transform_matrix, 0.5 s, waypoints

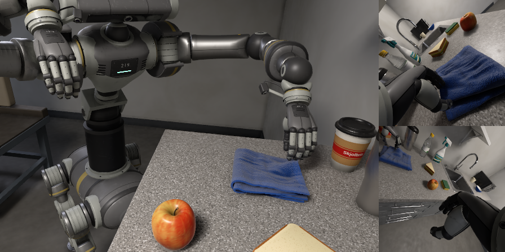R 487 -230 1113, 0 0 -100, 100 0 0, 40, tips 13 13 104, 18 66 105, 3 66 105, -10 66 102, -23 68 92. L 757 186 962, 5 -4 -100, -75 66 -7, 34, tips 13 -16 104, 18 -63 105, 3 -63 105, -11 -63 102, -23 -65 91. Camera 1056 -369 1300, -70 56 -44, 61 79 4
right matrix: 0.003 1.000 0.001 0.487 1.000 -0.003 0.000 -0.230 0.000 0.001 -1.000 1.113; gripper: 0.040; thumb: 0.013 0.013 0.104; index: 0.018 0.066 0.105; middle: 0.003 0.066 0.105; ring: -0.010 0.066 0.102; little: -0.023 0.068 0.092
left matrix: -0.662 -0.748 0.052 0.757 -0.750 0.660 -0.043 0.186 -0.003 -0.067 -0.998 0.962; gripper: 0.034; thumb: 0.013 -0.016 0.104; index: 0.018 -0.063 0.105; middle: 0.003 -0.063 0.105; ring: -0.011 -0.063 0.102; little: -0.023 -0.065 0.091

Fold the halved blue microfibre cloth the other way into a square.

right matrix: 0.003 1.000 0.001 0.487 1.000 -0.003 0.000 -0.231 0.000 0.001 -1.000 1.113; index: 0.018 0.067 0.105
left matrix: -0.671 -0.740 0.052 0.756 -0.742 0.669 -0.043 0.186 -0.003 -0.067 -0.998 0.936; index: 0.018 -0.062 0.105
